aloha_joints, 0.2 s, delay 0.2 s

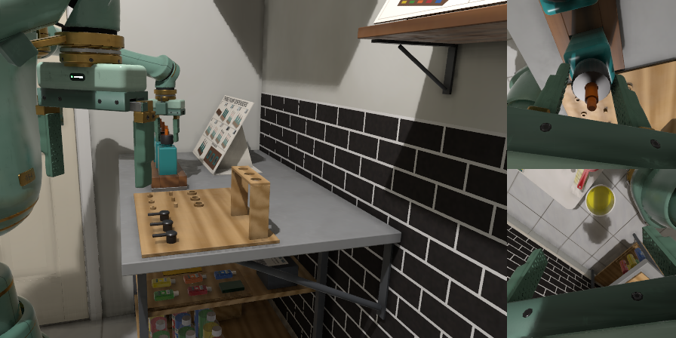R joints 57 61 -39 123 144 -149 43, 385 -314 257, -1 0 -100, -94 34 0, 110. L joints 99 94 -107 109 112 -92 -60, 343 508 161, 1 0 -100, 98 -22 1, 48. Torso joints 362. Base. Camera 536 -784 375, 6 97 -23, 100 -6 3
[1.735, 1.645, -1.867, 1.903, 1.962, -1.598, -1.048, 0.44, 1.003, 1.073, -0.681, 2.146, 2.521, -2.596, 0.753, 1.00, 0.362, 0.000, 0.000, 0.000]

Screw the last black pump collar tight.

[1.657, 1.644, -1.794, 1.903, 1.962, -1.588, -0.174, 0.44, 1.003, 1.073, -0.681, 2.146, 2.521, -2.596, 0.753, 1.00, 0.362, 0.000, 0.000, 0.000]
